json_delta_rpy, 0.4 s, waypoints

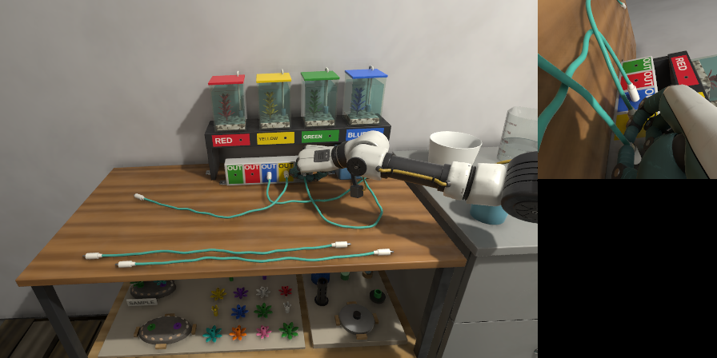R 600 -550 28, 42 -51 -75, 90 35 26, 0, tips 19 37 105, 20 54 107, 7 45 63, -10 42 56, -22 42 51. Base. Camera 399 234 466, 32 -82 -48, -94 -34 -4

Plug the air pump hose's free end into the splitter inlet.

{"arm": {"position": {"x": -1.0, "y": 0.0, "z": 1.6}, "rotation": {"roll": -0.7, "pitch": -0.1, "yaw": -0.1}, "thumb": {"thumb_x": -0.5, "thumb_y": 7.9, "thumb_z": -3.0}, "index": {"index_x": 0.5, "index_y": -8.5, "index_z": -4.2}, "middle": {"middle_x": 0.0, "middle_y": -0.2, "middle_z": 0.6}, "ring": {"ring_x": 0.0, "ring_y": 1.0, "ring_z": -0.5}, "little": {"little_x": 0.4, "little_y": 0.0, "little_z": -0.1}}, "base": {"forward": 0.1, "left": -0.2, "turn_left": -0.1}}
